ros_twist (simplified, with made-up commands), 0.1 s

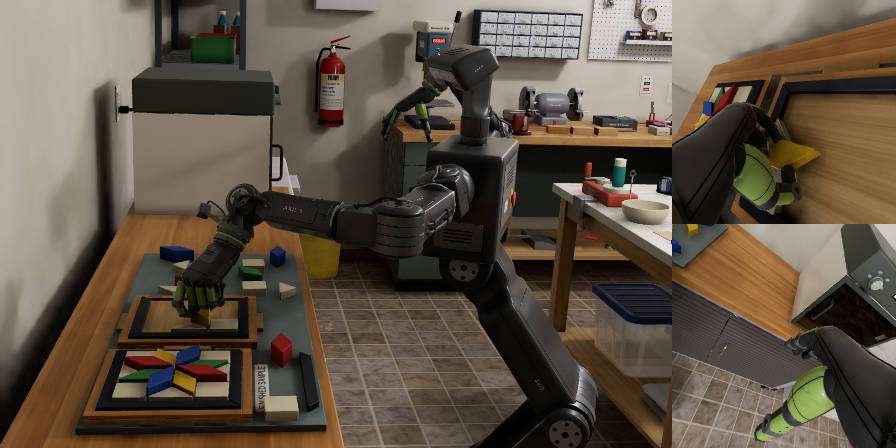R 249 -320 261, -1 0 -100, 97 26 -1, 96, tips 15 -12 123, 21 106 124, 4 106 125, -13 107 122, -28 104 102. L 398 604 44, -1 -1 -100, -37 -93 1, 18, tips 17 -24 106, 17 -69 108, 6 -45 63, -10 -43 56, -22 -42 51. Base. Camera -286 1931 615, 30 -92 -25, -95 -32 4

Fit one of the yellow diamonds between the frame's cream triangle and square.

right_twist: {linear: {x: 0.000, y: 0.000, z: 0.000}, angular: {x: 0.00, y: 0.00, z: 0.00}}
right_gripper: {position: 0.096}
right_thumb: {thumb_x: 0.000, thumb_y: 0.000, thumb_z: 0.000}
right_index: {index_x: 0.000, index_y: 0.000, index_z: 0.000}
right_middle: {middle_x: 0.000, middle_y: 0.000, middle_z: 0.000}
right_ring: {ring_x: 0.000, ring_y: 0.000, ring_z: 0.000}
right_little: {little_x: 0.000, little_y: 0.000, little_z: 0.000}
left_twist: {linear: {x: 0.003, y: 0.001, z: -0.021}, angular: {x: 0.00, y: 0.00, z: 0.00}}
left_gripper: {position: 0.003}
left_thumb: {thumb_x: 0.000, thumb_y: 0.000, thumb_z: 0.000}
left_index: {index_x: 0.000, index_y: 0.000, index_z: 0.000}
left_middle: {middle_x: 0.000, middle_y: 0.000, middle_z: 0.000}
left_ring: {ring_x: 0.000, ring_y: 0.000, ring_z: 0.000}
left_little: {little_x: 0.000, little_y: 0.000, little_z: 0.000}
cmd_vel: {linear: {x: 0.000, y: 0.000}, angular: {z: 0.00}}
